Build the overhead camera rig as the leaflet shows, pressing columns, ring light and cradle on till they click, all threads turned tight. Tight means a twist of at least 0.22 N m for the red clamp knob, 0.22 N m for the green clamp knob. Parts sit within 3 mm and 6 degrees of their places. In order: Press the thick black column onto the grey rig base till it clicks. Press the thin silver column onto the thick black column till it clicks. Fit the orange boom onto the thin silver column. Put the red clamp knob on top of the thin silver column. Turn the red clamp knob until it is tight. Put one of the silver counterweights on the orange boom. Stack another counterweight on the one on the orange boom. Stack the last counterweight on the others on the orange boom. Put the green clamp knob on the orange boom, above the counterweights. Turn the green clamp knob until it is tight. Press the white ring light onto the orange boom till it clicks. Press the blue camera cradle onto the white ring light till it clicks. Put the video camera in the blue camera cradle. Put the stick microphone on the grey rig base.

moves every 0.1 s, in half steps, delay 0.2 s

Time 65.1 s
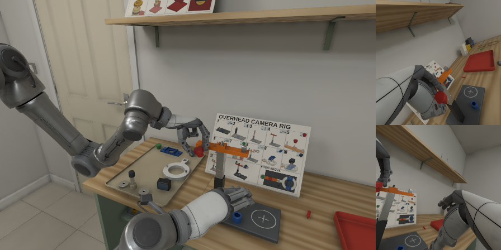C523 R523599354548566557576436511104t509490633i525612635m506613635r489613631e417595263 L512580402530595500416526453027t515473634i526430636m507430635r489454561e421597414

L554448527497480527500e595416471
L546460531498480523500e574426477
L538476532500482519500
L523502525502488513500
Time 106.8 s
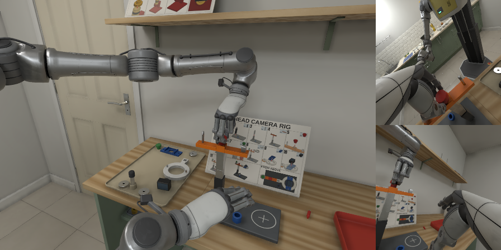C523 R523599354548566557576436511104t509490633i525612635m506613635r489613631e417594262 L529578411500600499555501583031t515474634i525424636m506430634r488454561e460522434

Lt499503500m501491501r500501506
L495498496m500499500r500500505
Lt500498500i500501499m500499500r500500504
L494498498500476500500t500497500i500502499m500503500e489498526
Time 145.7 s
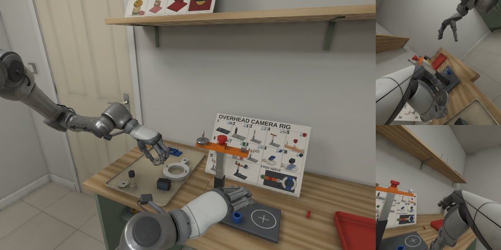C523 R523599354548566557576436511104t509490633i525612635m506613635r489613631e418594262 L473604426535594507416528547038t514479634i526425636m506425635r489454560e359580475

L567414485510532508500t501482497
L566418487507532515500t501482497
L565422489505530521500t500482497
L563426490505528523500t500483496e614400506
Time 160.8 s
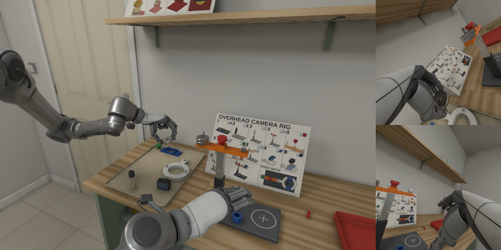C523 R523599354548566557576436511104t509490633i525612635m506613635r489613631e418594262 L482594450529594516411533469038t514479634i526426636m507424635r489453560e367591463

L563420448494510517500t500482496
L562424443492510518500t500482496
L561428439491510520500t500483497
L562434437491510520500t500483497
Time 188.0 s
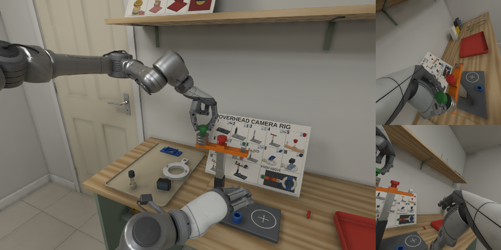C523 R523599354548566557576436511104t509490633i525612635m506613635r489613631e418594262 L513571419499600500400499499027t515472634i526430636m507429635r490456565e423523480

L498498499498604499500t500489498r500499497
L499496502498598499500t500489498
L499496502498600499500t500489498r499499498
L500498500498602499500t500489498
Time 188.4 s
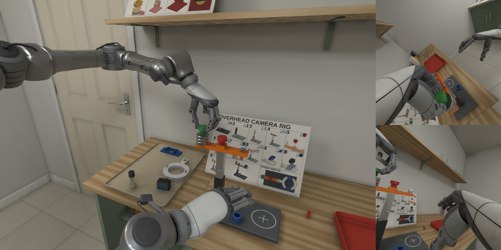C523 R523599354548566557576436511104t509490633i525612635m506613635r489613631e418594262 L513571419500600501428499570027t515472634i526430635m507429635r490455562e420517482

L500496500498606499500t500490498r500499499
L499496497497610501500t500490498r500499499
L499496497499612502500t500490497e593512414
Re500500506 L499496497500612500500t500491498
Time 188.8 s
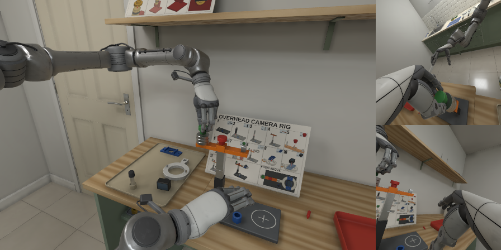C523 R523599354548566557576436511104t509490633i525612635m506613635r489613631e418594262 L513571419501600500487500599027t515471634i526429635m507429636r489454561e433522472

L499496497500582500500t500496499i500503499m500503499
L499496497502538501500t500501500i500501500m500501500
L497498497502484501500i500499500m500499500
L496498499502434501500t500501500
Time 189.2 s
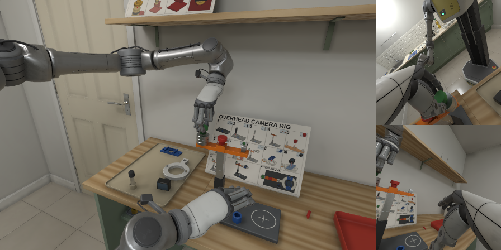C523 R523599354548566557576436511104t509490633i525612635m506613635r489613631e417594262 L513571419501600498551501586027t515471634i526428636m507428636r489454560e445522460

L496498501501408503500t500501500i499499500m500498500
L496496501499402502500t500502500i499499500m500498500
L496496499498400499500t499505500i500494500m500494500r500501502e430484562
L497498497499400497500i500493499r500501506
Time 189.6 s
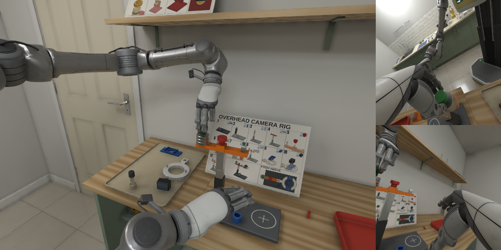C523 R523599354548566557576436511104t509490633i525612635m506613635r489613631e417594262 L513571419500600500506500600031t515473634i526426636m507427636r489454560e434522472

L497498497498402499500m500496499r500501506
L495498496498402499500t500501500i500499500r500501506
L498498495499404497500r500501505
L496498494499406497500r500501505
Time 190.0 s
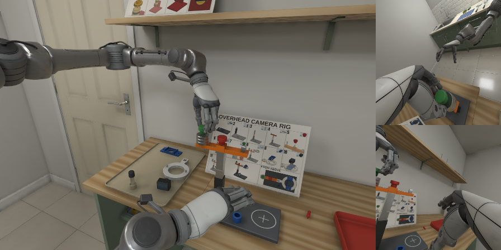C523 R523599354548566557576436511104t509490633i525612635m506613635r489613631e417594263 L513571419499600500431499573041t514478634i526420635m507421635r489455566e421516482

L496498494498404499500
L497498497500402500500
L499498496501402498500t501497500i500504500m500503500e541530472
L499496496501400498500t501495500i500506500m500504500
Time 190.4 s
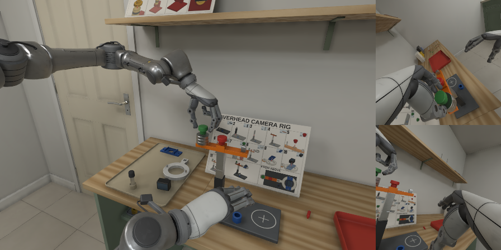C523 R523599354548566557576436511104t509490633i525612635m506613635r489613631e417594263 L513571419499600499401499510041t514478634i526421636m507421635r489456571e420520482

L499496496503400499500m500504500
L499496496502400501500t501496500i500506500m500504500
L497498497502422501500t500501500i500506500m500504500
L497496497504462501500i500506500m500504500
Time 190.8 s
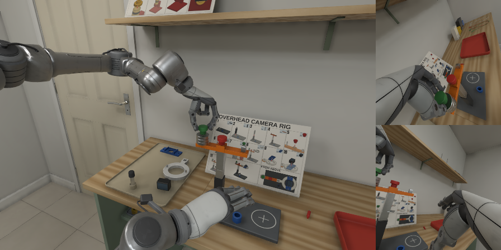C523 R523599354548566557576436511104t509490633i525612635m506613635r489613631e417594262 L513571419500600498419499441031t515474634i526427636m507426635r489456571e433526472

L496496499i500501500m500505500
L496496501502498501500t500497500i499502499m500501500
Lt501492499i499504499m500502499r500500498
L497498497500524500500t501489498i499506498m500503498r500500497
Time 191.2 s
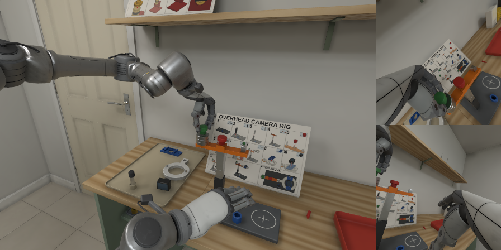C523 R523599354548566557576436511104t509490633i525612635m506613635r489613631e417594262 L513571419500600499430499428030t514475634i526430636m507429636r489456571e436528469

L497498497500568500500t501491498r500500497e455478544
L496498499501600498500t501490498i499508498m500505498r500500497
L496498499499612497500t501489498r500500497
L496496499498612499500t500489498r500500497
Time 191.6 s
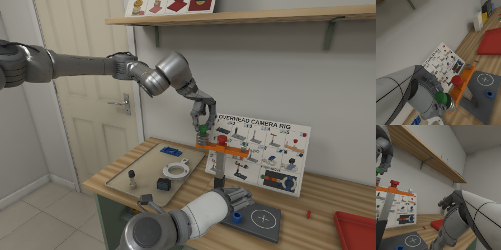C523 R523599354548566557576436511104t509490633i525612635m506613635r489613631e417594262 L513571419499600500407499464027t515473634i526430635m507429635r489456568e428524476

L496498499498610499500t500489498r500499497e460460529
L498498499499604497500t500489498i499509498r500499497
L498498499498598499500t500489498r500499497
L499498502498596499500t500489498r500499497
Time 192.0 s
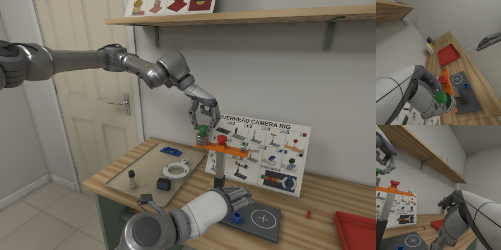C523 R523599354548566557576436511104t509490633i525612635m506613635r489613631e417594262 L513571419499600501406499534027t515472634i526430636m507429635r489456564e419516483

L500498500498596499500t500489498
L498498499498600499500t500489498r500499498
L499498497498606499500t500490498r500499499
L499498497497610501500t500490497
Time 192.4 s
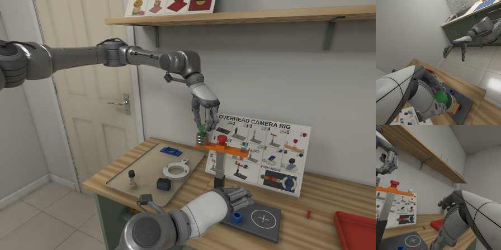C523 R523599354548566557576436511104t509490633i525612635m506613635r489613631e417594262 L513571419500600501451500587026t515472634i527430636m507429635r489454561e425517479

L499498497499614502500t500490497i498509497
L499498497502612501500t500491498i498508498m499504499e593510401
L499496497502578501500t500497499i499503499m500502499
L497498497502534501500t500500501i500501500m501500500
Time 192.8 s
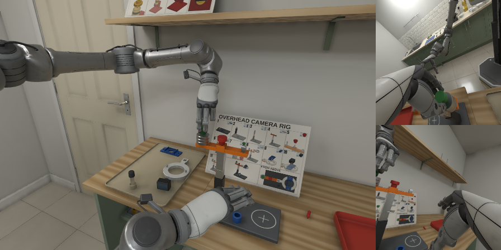C523 R523599354548566557576436511104t509490633i525612635m506613635r489613631e417594262 L513571419501600499530501595026t515472634i527430636m507429635r489454560e442522463

L496498499502478501500t500501500i501500500m501499500
L496498501501430503500t500501500i500499500m500499500
L496498501499406502500t500501500m500498500e439490568
L496498499500402500500t500502500i499498500m500498500
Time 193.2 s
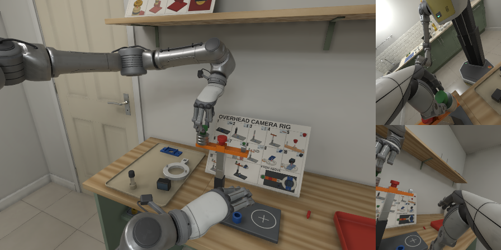C523 R523599354548566557576436511104t509490633i525612635m506613635r489613631e417594262 L513571419500600500539500592029t515473634i528428636m508428635r489454560e441522465

L496498499500400500500t499505500i499494499m500494500r500501502
L497496497498400499500i499491499m499493500r500501505
L497498497498400499500t500503500i499494499m499496500r500501506
L497498497499404497500i499498500r500501506
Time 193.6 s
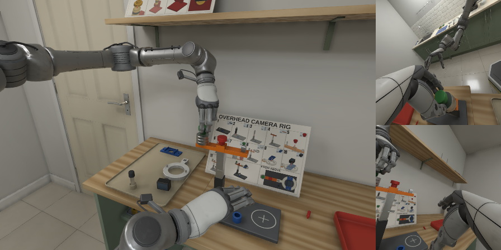C523 R523599354548566557576436511104t509490633i525612635m506613635r489613631e418594262 L513571419499600501468499595037t514476634i527424636m508423635r489454561e426517478

L495498496499406497500i500501500r500501505
L496498494498406499500r500502504
L498498495498404499500t500499500i500501500r500501503
L498498495501402498500
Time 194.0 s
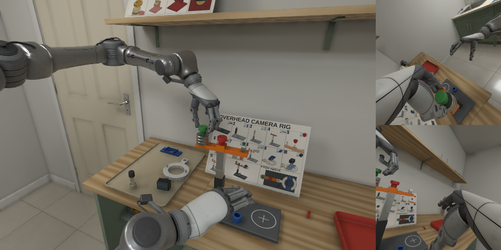C523 R523599354548566557576436511104t509490633i525612635m506613635r489613631e418594262 L513571419499600500414499551042t514478634i526420636m507421635r489456569e419514483

L498498495501400498500t501496500i500504500m500503500
L499498496501398498500t501495500i500505500m500504500
L499498497502400501500t501495500i500505500m500504500e567532447
L497498497502400501500t501496500i500506500m500504500
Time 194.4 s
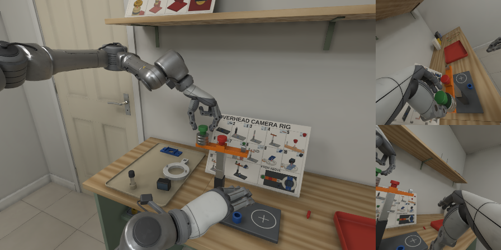C523 R523599354548566557576436511104t509490633i525612635m506613635r489613631e418594262 L513571419500600498404499473036t514475634i526424636m507423635r489456571e426521478

L497496497504426501500t500501500i500505500m500504500
L497496497504464501500i500506500m500504500
Li500501500m500504500
L496498499m500505500
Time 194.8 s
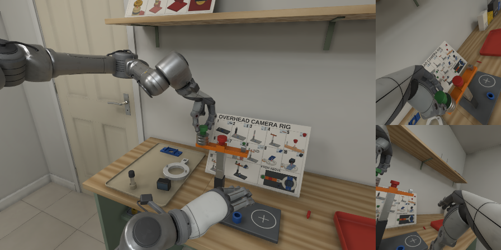C523 R523599354548566557576436511104t509490633i525612635m506613635r489613631e417594262 L513571419500600498429499430030t514474634i526429636m507427635r489456571e436526469

Lt500496499i499503499m500501499
L497498497501530498500t501492499i499506499m500502499r500500498e487488514
L497498497501574498500t501491498r500500497
L496496499500602500500t501491499i499506499m500503499r500500497
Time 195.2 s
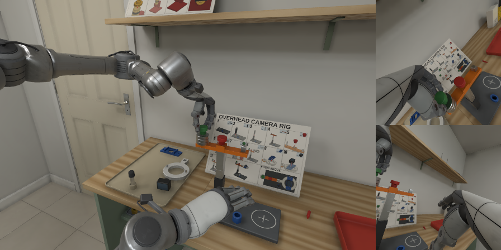C523 R523599354548566557576436511104t509490633i525612635m506613635r489613631e417594262 L513571419500600499429499430029t515474634i526430636m507429635r489456571e435524471

L496498499498610499500t500491498i499506498m500504498r500500497
L496498499498612499500t500490498i499507498m500505498r500500497e446462541
L496496499499610497500t500489498r500500497
L498496499499604497500t500490498i499508498r500499497
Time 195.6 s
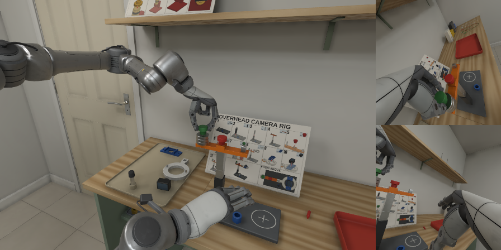C523 R523599354548566557576436511104t509490633i525612635m506613635r489613631e417594262 L513571419499600500400499496027t515473634i526430636m507429635r489456567e422518481

L497498501498598499500t500490498r500499497
L500498500498594499500t500490498r500499497
L500496500498594499500t500490498r500499497
L498496499498598499500t500490498
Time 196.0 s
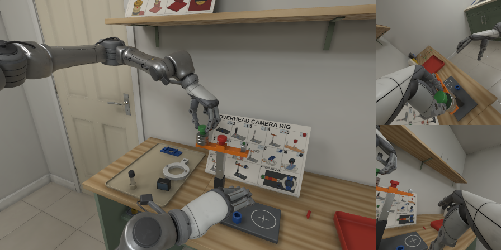C523 R523599354548566557576436511104t509490633i525612635m506613635r489613631e417594262 L513571419500600501431499572027t515472634i526430636m507429635r489455563e421512482

L498496499497604501500t500490498r500499499
L499496497499610502500t500490498r500499499
L499496497500614500500t500491498
L499496497500610500500t500492498i499507498m500504499e590514404
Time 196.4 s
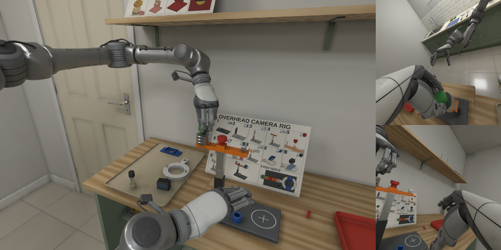C523 R523599354548566557576436511104t509490633i525612635m506613635r489613631e417594262 L513571419500600500489500599026t515472634i526430636m507429635r489454561e434518472

L499496497500578500500t500497499i499503499m500502499
L499496497502534501500t500501500i499500500m500500499r500500501
L496498499501478503500i499500500m500499500
L496498501501432503500t500501500i500499500m500499500
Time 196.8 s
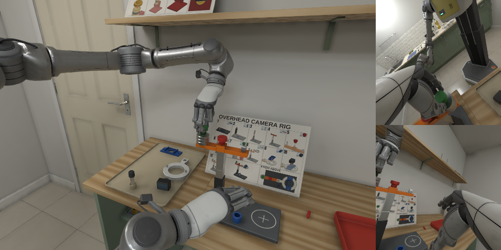C523 R523599354548566557576436511104t509490633i525612635m506613635r489613631e417594263 L513571419501600499552501585028t515472634i526428636m507428635r489454560e445520460

L496498501500408500500t500501500m500498500e439488568
L496496499500400500500t500502500i500498500m500497500
L496496499500400500500t499505500i500494499m500494500r500501502
L497496497498400499500i499492499r500502505
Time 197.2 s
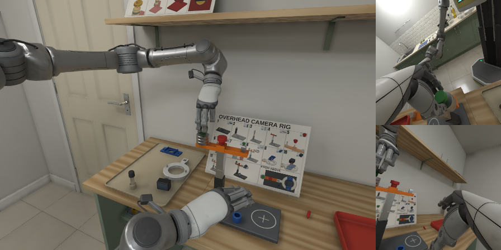C523 R523599354548566557576436511104t509490633i525612635m506613635r489613631e417594262 L513572419500600500495500600032t515474634i526426636m507426635r489454561e433518473

L497498497499402497500t500503500i500495499r500503507
L497498497499406497500i500499500r500502507
L496498494498410499500
Re503498503 L496498494498412499500r500500503e487526508
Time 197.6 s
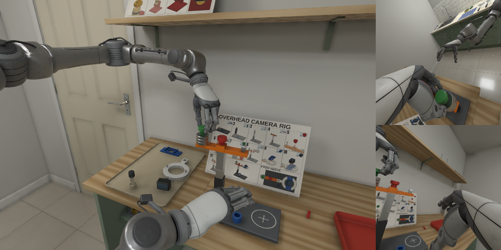C523 R523599354548566557576436511104t509490633i525612635m506613635r489613631e417594262 L513571419499600501437499577041t514478634i526420635m507421635r489456567e421512482

L496498494499410497500
L497498497501404498500
L499498497501400498500t500497500i500503500m500502500
L499498496501400498500t501495500i500505500m500504500
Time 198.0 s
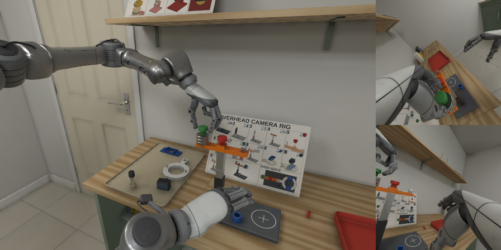C523 R523599354548566557576436511104t509490633i525612635m506613635r489613631e417594262 L513571419499600499402499522041t514478634i526421635m507421635r489457571e420517482

L499498496502400501500i500505500m500504500
L497496497502400501500t501496500i500505500m500504500
L497496497503418499500t500501500i500505500m500504500e562520443
L497496497504456499500i500505500m500504500
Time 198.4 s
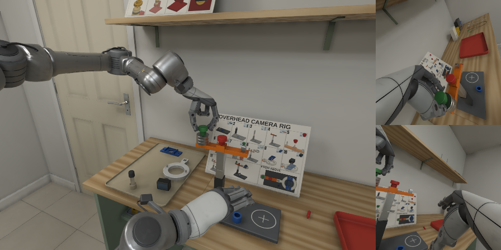C523 R523599354548566557576436511104t509490633i525612635m506613635r489613631e417594262 L513571419500600498413499451033t515474634i526426635m507425635r489457571e432525473

Li500505500m500504500
Li500506500m500499500
Lt500496499i499502499m500501499
L497498497500522500500t501491499i499504499m500503499r500499498
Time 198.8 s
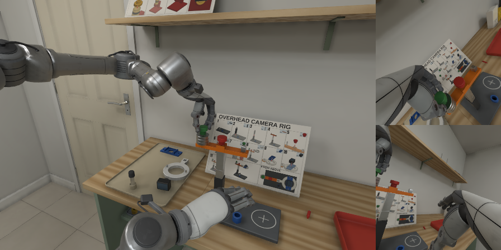C523 R523599354548566557576436511104t509490633i525612635m506613635r489613631e417594262 L513571419501600499430500428030t514475634i526430636m507429635r489457571e436526469

L497498497500564500500t501488498i498505498m500505499r500500497
L496498499500598500500t501490498i499506498r500500497
L496498499498610499500t501489498i499508498m500506499r500500497
L496498499498612499500t500489498m500506498r500500497e443462544
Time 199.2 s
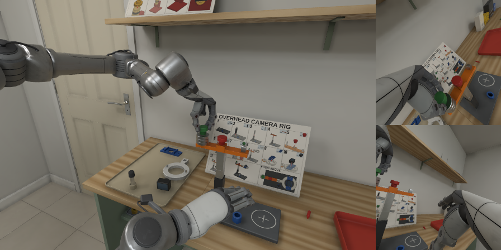C523 R523599354548566557576436511104t509490633i525612635m506613635r489613631e417594262 L513571419500600500412500453027t515473634i526430636m507429635r489456569e429523476

Re502502505 L498498499498610499500t500490498r500500497
L498498499498606499500t500489498r500499497
L497498501496600499500t500489498r500499497
L497498501498594499500t500489497i499507498r500499497
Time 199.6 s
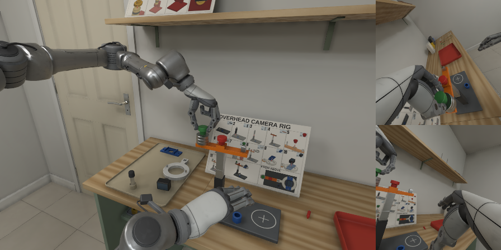C523 R523599354548566557576436511104t509490633i525612635m506613635r489613631e417594262 L513571419499600501409499541026t515473634i526431636m507430635r489456565e420514483

L499498502498596499500t500489498r500499497
L500498500498600499500t500489498
L498498499498606499500t500490498r500499499
L498498499498610499500t500490498r500499499
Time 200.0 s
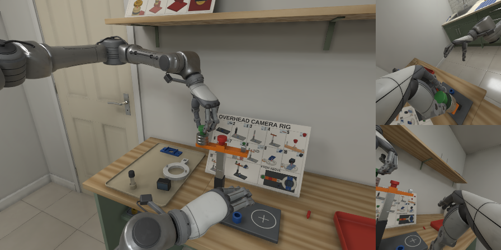C523 R523599354548566557576436511104t509490633i525612635m506613635r489613631e417594262 L513571419500600500458500591026t515472634i527431636m507429635r489455561e425515479

L501498498500612500500t500490498
L499496497502612501500t500491498i498507498
L499496497501582503500t500496499i499504499m500503499
L499498497501538503500t500501500i500501500m500501500r500500501
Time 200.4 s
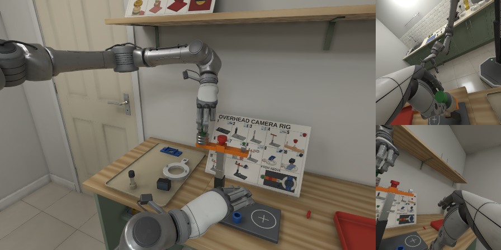C523 R523599354548566557576436511104t509490633i525612635m506613635r489613631e417594262 L513571419501600499528501596026t515472634i527430636m507429635r489454560e442521464

L498498499502484501500i500499500m500499500e497496503
L498498499502434501500t500501500
L496498501500408500500t500501500i500499500m500498500
L496498501500402500500t500502500i500499500m500498500e432484568
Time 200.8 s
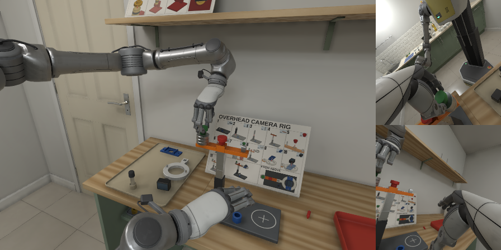C523 R523599354548566557576436511104t509490633i525612635m506613635r489613631e417594263 L513571419500600500541500591029t515473634i527428636m507428635r489454561e441520465

L496496499498400499500t499505500i500494499m500495500r500501501
L497496497498398499500i499492499m500494500r500502505
L497498497498400499500t500503500i498493499m500496500r500501506
L497496497498404499500i499498500m500498500r500501506
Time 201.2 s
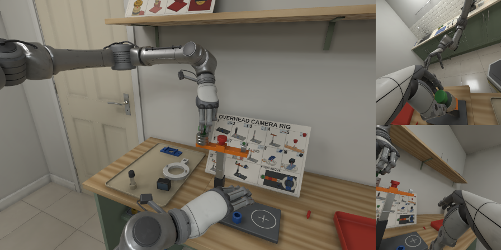C523 R523599354548566557576436511104t509490633i525612635m506613635r489613631e417594263 L513572419499600501461499592038t514477634i527422635m507423635r489455562e426516478

L495496496499406497500r500501505
L496498494499406497500i500502500r500501504
L496498494499404497500
L498498495501402498500
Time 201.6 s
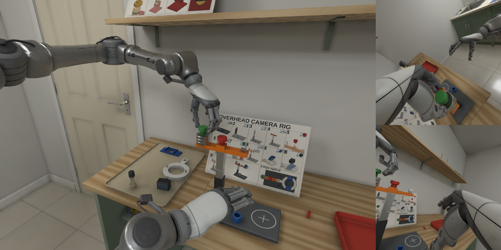C523 R523599354548566557576436511104t509490633i525612635m506613635r489613631e417594263 L513571419499600500415499553041t514478634i526420635m507421635r489456569e419513483

L498498495500400500500t501497500i500503500m500504500
L499496496501400498500t501495500i500505500m500505500e559528459
L499496496501400498500m500505500
L499496496502400501500t501496500i500505500m500505500
